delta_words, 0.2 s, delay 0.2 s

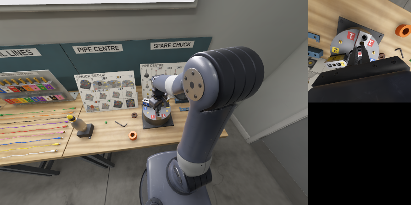R 26 547 400, 0 100 0, -72 0 -69, 14. Base. Head -5 50. Camera 699, 0 77 64, 100 0 0

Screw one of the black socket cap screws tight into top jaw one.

R left 1 cw 12 close 14 B500500500
